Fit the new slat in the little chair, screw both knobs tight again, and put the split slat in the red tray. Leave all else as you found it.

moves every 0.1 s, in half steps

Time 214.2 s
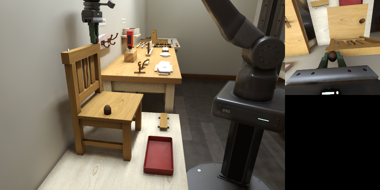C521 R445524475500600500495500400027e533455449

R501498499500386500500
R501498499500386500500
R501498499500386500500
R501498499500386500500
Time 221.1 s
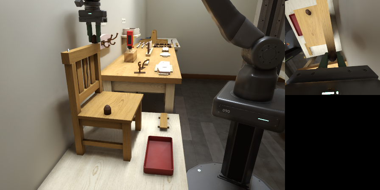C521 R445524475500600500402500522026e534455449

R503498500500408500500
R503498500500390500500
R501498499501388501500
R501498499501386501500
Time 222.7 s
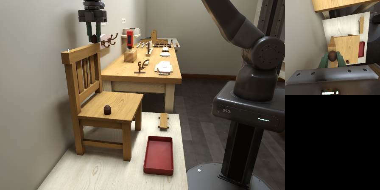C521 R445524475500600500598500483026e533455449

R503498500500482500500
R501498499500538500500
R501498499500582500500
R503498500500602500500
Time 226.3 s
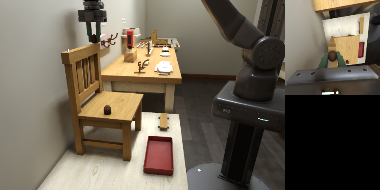C521 R445524475500600500600500490026e533455449

R503494500
R503494500
hold
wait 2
R503492500
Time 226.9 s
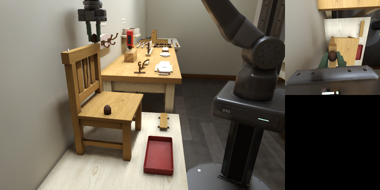C521 R445523475500600500600500494026e533455449

R507482498
R524468494499502501500
R546464487499504501500
R564490482501506501500
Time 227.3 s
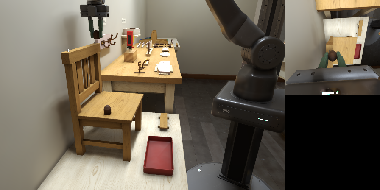C521 R449518474500600500600500492026e538450448

R572532479
R564568482500502500500
R550586486499502499500
R539594489499504499500
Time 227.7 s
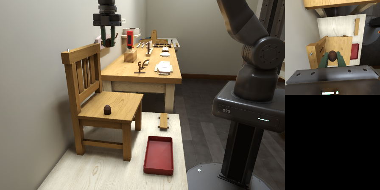C521 R462530470500600500599500490026e547442446

R532596491
R529596491501502501500
R529598491501502501500
R529598491500502500500
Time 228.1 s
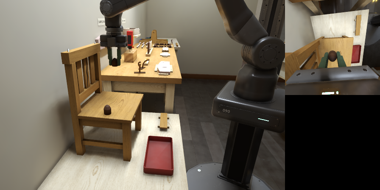C521 R468551469500600500599500488026e544444446

R528598493500502500500
R522592493500504500500
R519584493
R514568496500502500500
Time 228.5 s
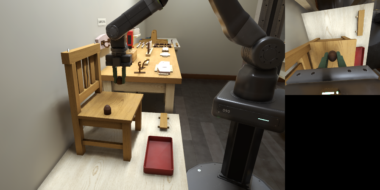C521 R472569467500600500599500486026e538450446

R510554498500502500500
R504544498
R503538500500502500517
R501522501
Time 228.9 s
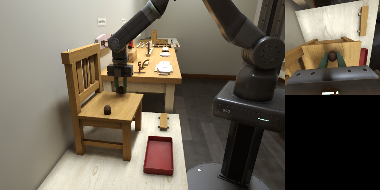C521 R474581467500600500599500485026e533455446

R501508501
hold
R501498499
hold
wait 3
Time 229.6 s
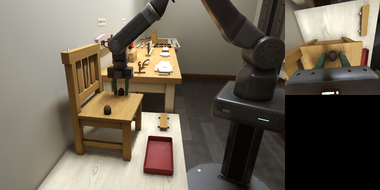C521 R474583467500600500599500484043e532456446

R503470500
R503438500500500500503
R503412497
R500400492
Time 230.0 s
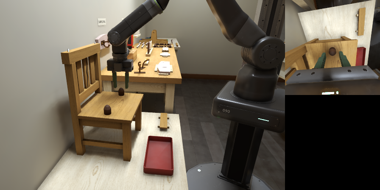C521 R474575467500600500599500484043e538450445

R499394480
R498396472
R497398468
R494398465
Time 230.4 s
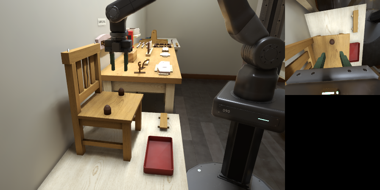C521 R473550462500600500599500484046e548441442

R481402464
R467408462
R450416463
R436424464
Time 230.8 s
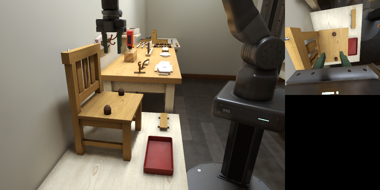C521 R466530454500600500599500484046e551439439

R426434466
R422444468
R432458474
R449472479
